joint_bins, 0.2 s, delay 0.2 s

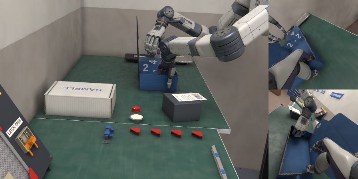R joints 23 25 -12 98 64 -83 -44, 540 -168 137, 6 13 -99, 41 90 14, 52, tips 15 13 125, 21 80 125, 4 81 126, -12 81 121, -28 83 109. L joints 56 30 -83 88 80 -54 -40, 480 31 28, 0 10 -99, 2 99 10, 9, tips 16 -32 125, 22 -54 126, 4 -56 125, -12 -56 121, -27 -52 109. Torso joints 771. Camera 615 1524 520, 2 -94 -33, -100 -3 5

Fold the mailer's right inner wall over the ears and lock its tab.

121 132 134 131 126 132 134 140 128 128 128 128 128 128 128 128 128 128 128 128 128 128 128 128 127 128 127 128 128 128 12 128 128 128 128 128 128 128 128 128 128 128 128 128 128 128 128
